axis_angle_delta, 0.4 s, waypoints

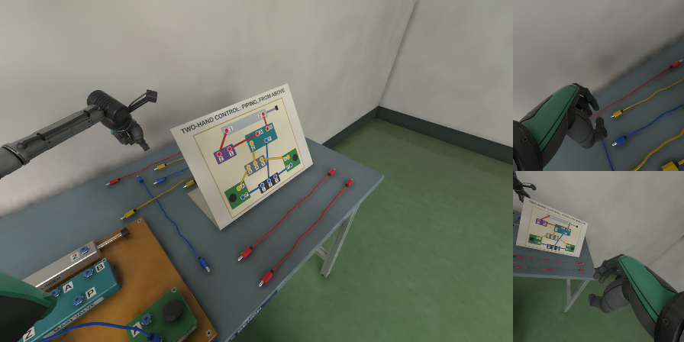R 431 -315 1141, 13 30 -94, 82 50 27, 31, tips 15 24 124, 23 70 125, 6 70 126, -10 40 66, -21 39 60. L 575 563 929, 14 -10 -99, -57 -82 0, 6, tips 17 -31 107, 18 -62 108, 6 -43 74, -10 -40 66, -22 -39 60. Base. Head 18 36. Camera 124 27 1335, 71 24 -66, 30 -95 -3

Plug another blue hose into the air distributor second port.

right position: 0.0 -0.1 -0.1; gripper: 3.1; thumb: 0.0 0.0 0.1; index: 0.0 0.0 0.0; middle: 0.0 0.0 0.0; ring: 0.0 0.0 0.0; little: 0.0 0.0 0.0
left position: 0.0 0.0 0.0; rotation: 0.45 -0.89 0.01 0.1; gripper: 0.7; thumb: 0.0 0.0 0.0; index: 0.0 0.0 0.0; middle: 0.0 0.1 0.0; ring: 0.0 -0.1 -0.1; little: 0.1 -0.1 0.0
base: 0.4 1.1 -7.7
